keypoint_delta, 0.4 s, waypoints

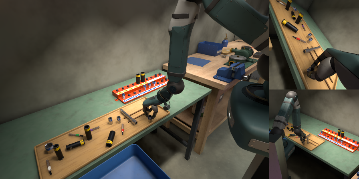R 70 509 609, 3 100 4, -88 0 47, 7, tips 15 31 125, 15 62 126, 7 43 74. Base. Camera 554, -1 49 87, 100 3 0

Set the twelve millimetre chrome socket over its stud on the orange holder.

R500500500494500503506500497t501507497i501492498m500500497
